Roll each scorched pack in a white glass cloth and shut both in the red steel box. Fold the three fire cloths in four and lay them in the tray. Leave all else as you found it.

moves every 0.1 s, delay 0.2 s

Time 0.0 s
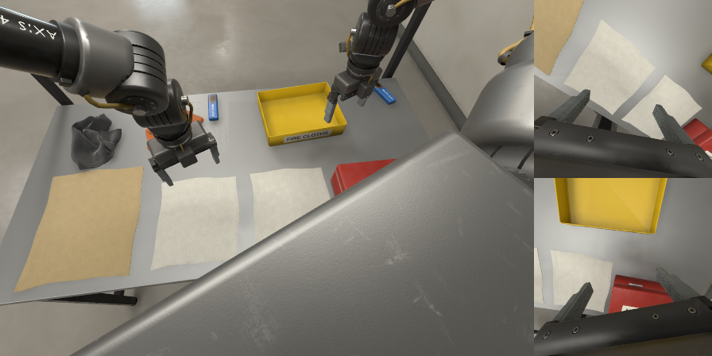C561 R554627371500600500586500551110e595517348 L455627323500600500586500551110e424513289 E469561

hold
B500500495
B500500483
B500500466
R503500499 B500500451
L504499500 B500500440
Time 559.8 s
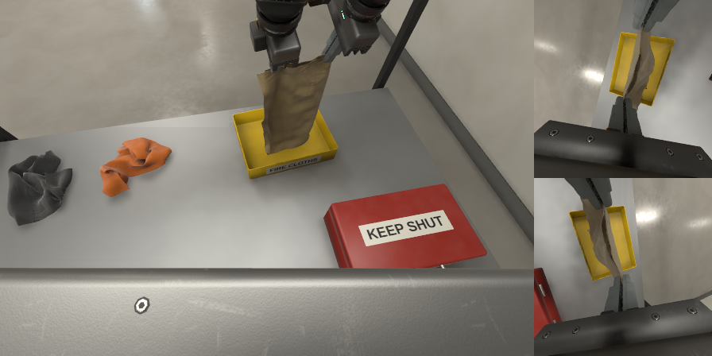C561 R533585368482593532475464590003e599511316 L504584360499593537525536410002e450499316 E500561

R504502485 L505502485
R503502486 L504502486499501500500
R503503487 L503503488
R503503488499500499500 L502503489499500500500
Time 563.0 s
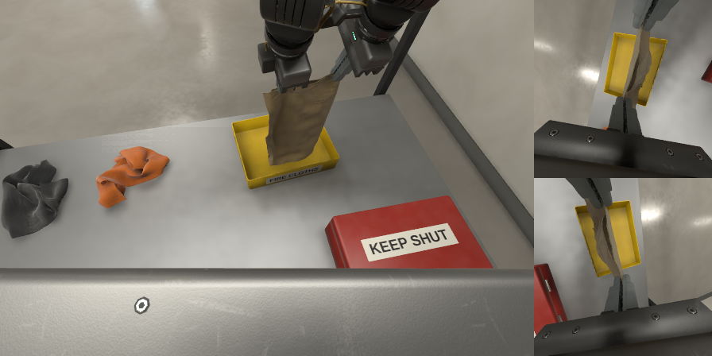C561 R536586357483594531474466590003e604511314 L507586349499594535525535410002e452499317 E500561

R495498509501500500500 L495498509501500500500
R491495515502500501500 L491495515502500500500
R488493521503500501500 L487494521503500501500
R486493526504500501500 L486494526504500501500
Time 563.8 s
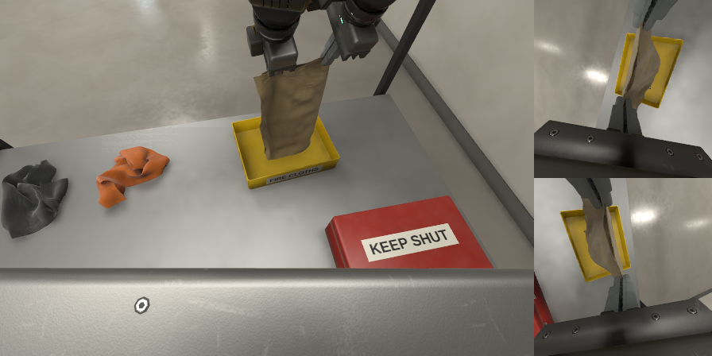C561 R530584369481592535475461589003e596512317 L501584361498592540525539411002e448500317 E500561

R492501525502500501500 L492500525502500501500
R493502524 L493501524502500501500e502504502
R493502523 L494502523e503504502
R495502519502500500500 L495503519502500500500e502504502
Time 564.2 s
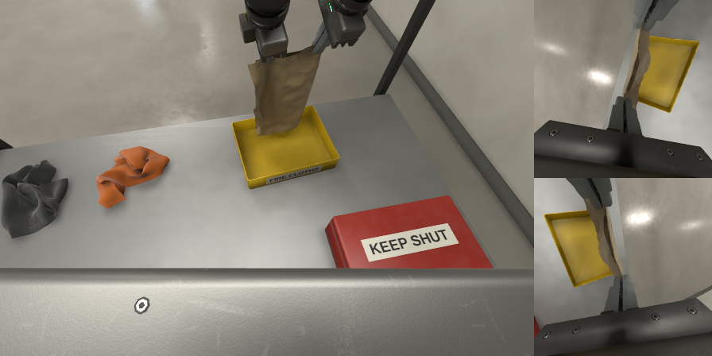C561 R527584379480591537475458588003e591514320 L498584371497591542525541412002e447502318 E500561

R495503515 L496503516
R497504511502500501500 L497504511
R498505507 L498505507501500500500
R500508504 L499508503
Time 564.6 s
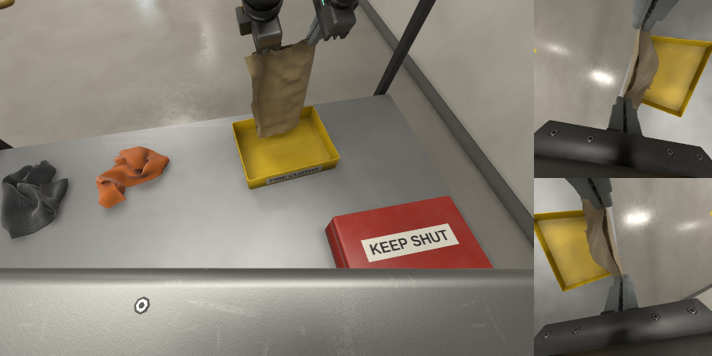C561 R525585386480590539475457587003e587515322 L496585378497590544524543413002e448503319 E500561

R500510502 L500510502
R499512501e498504502 L499513501
R499514501 L499514501
R499514500 L499513501
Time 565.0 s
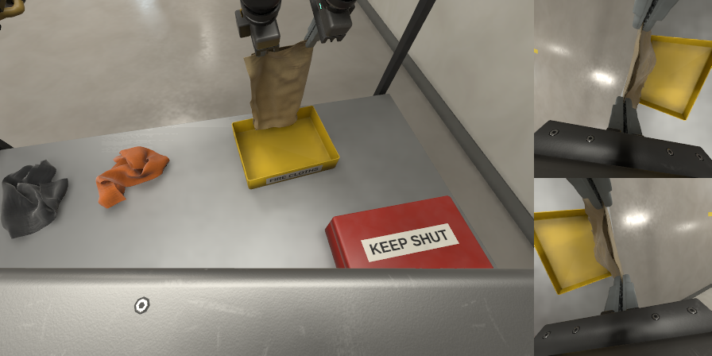C561 R525588388479590539475456587003e586518323 L496588380497590544524544413002e448506320 E500561

R500513500 L500512500
R501511497 L501511497
R502509493499501500500 L502510493499500500500
R503508489 L503508489
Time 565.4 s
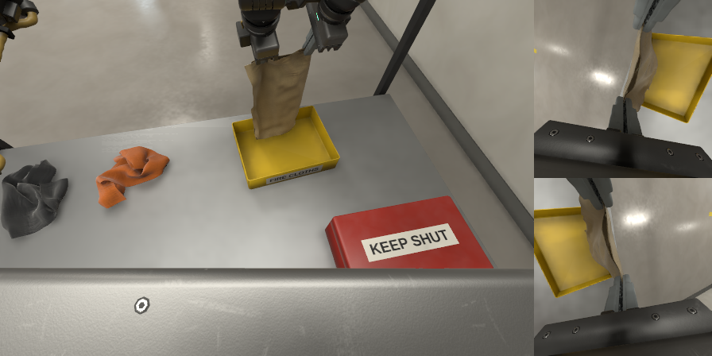C561 R525594388479590539475456587003e586521324 L496594380497590544524544413002e448510322 E500561

R504508485499500499500 L504508485499500500500
R505508482499499499500 L505508482499500500500
R506508481 L506508480498500500500
R506508481498500500500 L506508481
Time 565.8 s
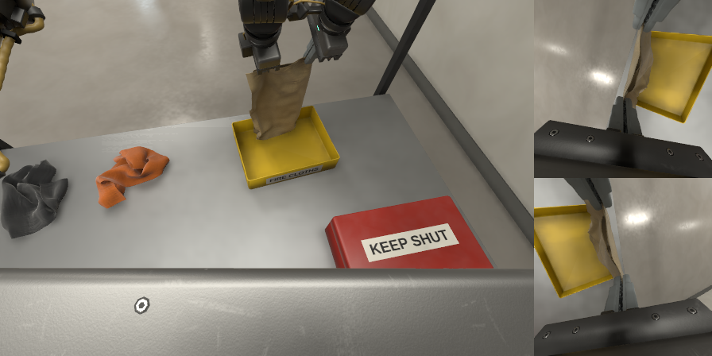C561 R526597384480590539475457587003e590522323 L497598376497590543525543413002e448511322 E500561

R505508481 L505508481498500499500
R505508482498500500500 L505509482
R504509482 L504509482e503501500
R505510482498500499500 L505510482499500500500e505500499
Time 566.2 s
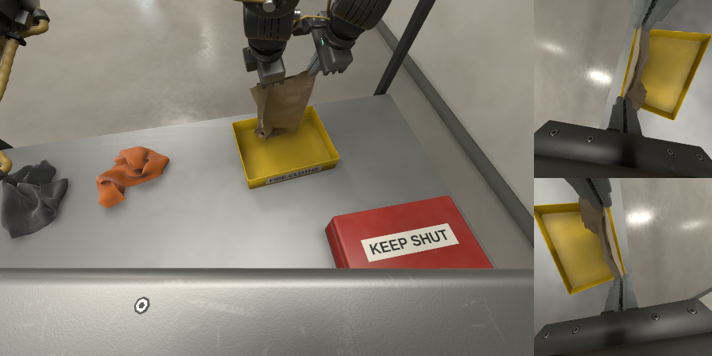C561 R528601376480591537475459588003e594523322 L499601368497591541525540412002e448512323 E500561

R505510482 L505510482498500500500
R505510482 L505510482
R505511483498500500500e506501498 L505510483498500499500
R504512484e504502499 L505511484
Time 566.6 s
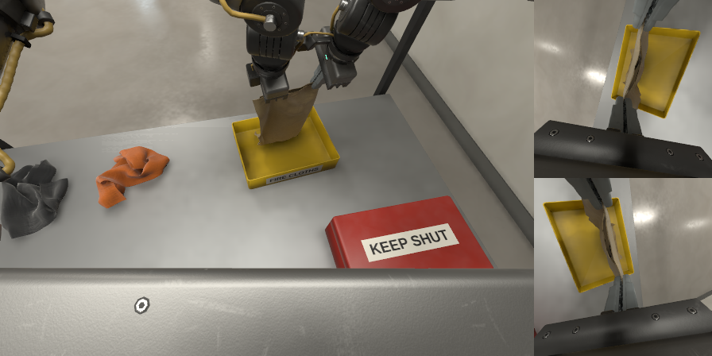C561 R530605369481592535475461589003e597525322 L501605361498592540525539411002e450512323 E500561

R504512485497500499500 L504512485497500499500
R504512486497500499500 L503513486497500499500
R504513487496500499500 L503513487496500499500
R504513487496500499500 L503513487496500499500
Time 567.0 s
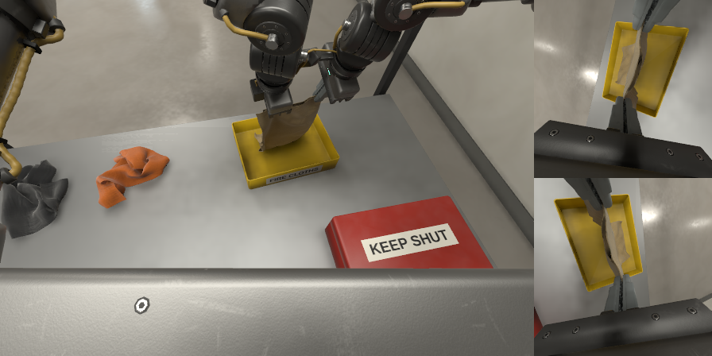C561 R532609364482593533475463590003e599525321 L503609356499593538525537411002e451514323 E500561

R503514488496500499500 L504514487496500499500
R503514489496500499500 L503514488496500499500
R503514490496500498500 L503514490496500499500
R502514491496500498500 L502514492496500499500
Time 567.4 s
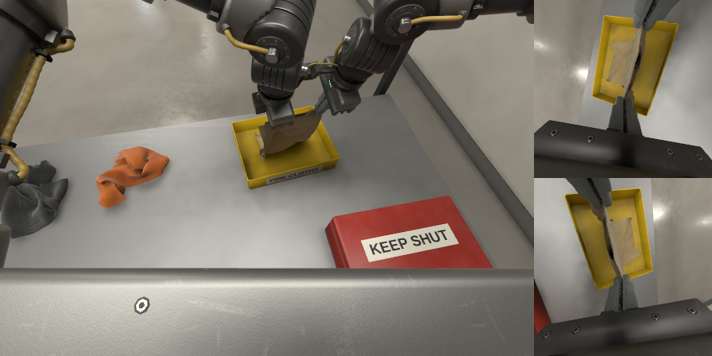C561 R533615358483595528474469591003e599529322 L504615350500595532526531409002e452519325 E500561

R502514492496500499500 L502514493496500499500
R502515493496500499500 L501514493496500499500
R502515494497500499500 L501515494497500499500
R501514495497500499500 L501514495497500499500
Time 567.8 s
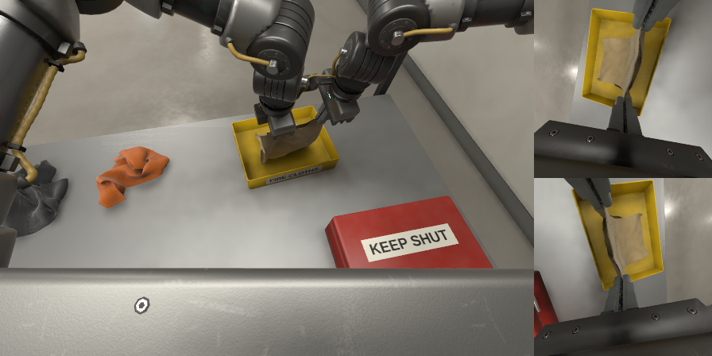C561 R534620355485596522474474593003e599532323 L505620347501596527526526407002e452523326 E500561

R500512496497500499500 L501513496497500499500e501509502
R500510497 L501510497e501505501
R500506498499500500500 L501507498498501499500
R501503499499500500500
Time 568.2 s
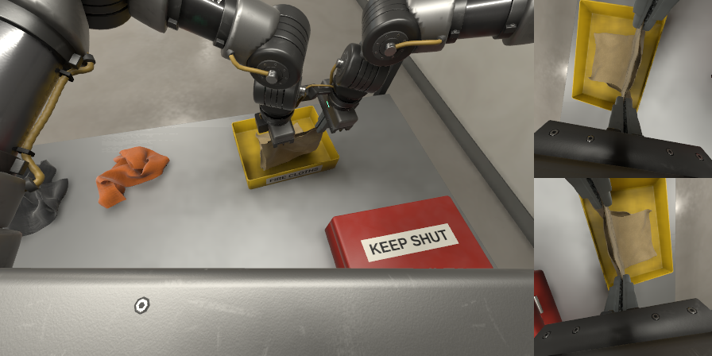C561 R535626353486597518473478594003e598535323 L505626345502597523527522406002e452527327 E500561

hold
hold
hold
hold
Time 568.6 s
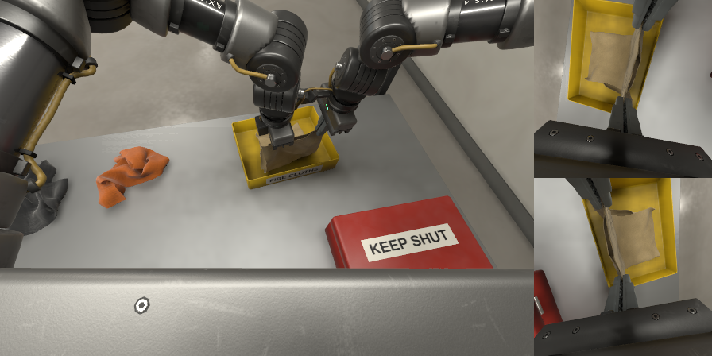C561 R535627353486597517473479594003e598536324 L506627345503598522526520406002e451528327 E500561

hold
R499501500 L500501500
R499503501 L499503501
R498507504499500499500 L498507504499500499500
R498509507498500499500 L497509507
R497510510498500498500 L497510510498500498500
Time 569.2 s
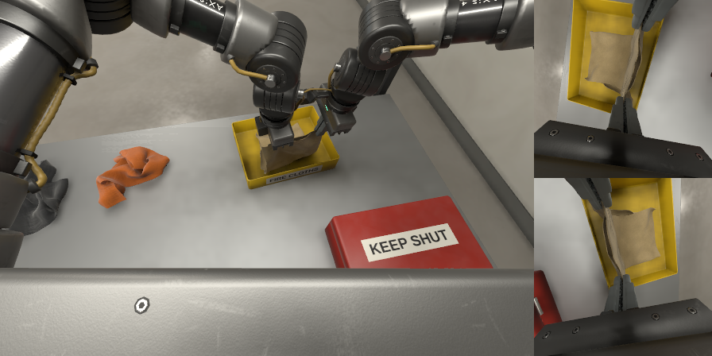C561 R534628354486598517473480594003e597537324 L505628345503598522526520406002e451529328 E500561

R497510512 L497510512498500498500
R496509514499501499500 L496509514499500498500
R495508516 L495508516500500498500
R494507519e483503505 L494507519501500498500
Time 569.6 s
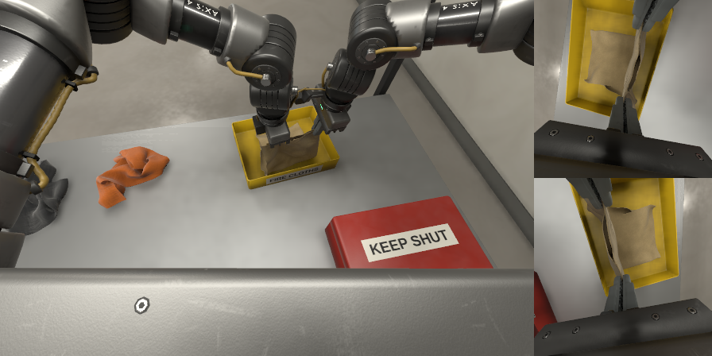C561 R533632358488598515473482595003e593539326 L504632350506598519527517405002e449533329 E500561

R494508521 L494508522
R494508522 L494508522501501498500
R494509521 L494509521
R494510520501500500500 L494510520501500498500
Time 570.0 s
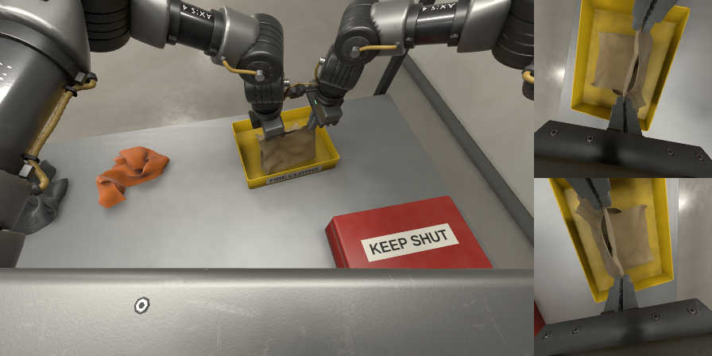C561 R531635365488598515474483595003e588540327 L502635357507598520527517405002e446535330 E500561

R494512519 L494512519501500498500e498508501
R494513518 L494513519e499510501
R495514518501500500500 L495514518501501499500e500512501
R496515516 L495515516502500499500e499512501
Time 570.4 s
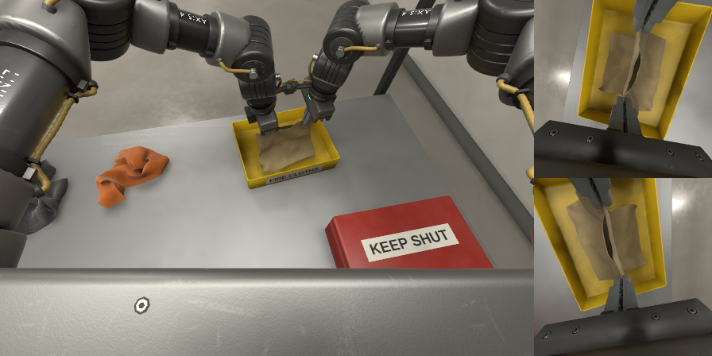C561 R529639374488598515474482595003e580545329 L500640366510597521526518405002e445539330 E500561

R496515515502500500500 L496515515502500499500e498512501
R496514514 L496514513501500499500
R497515512 L497515512501500499500
R497515511 L497515511
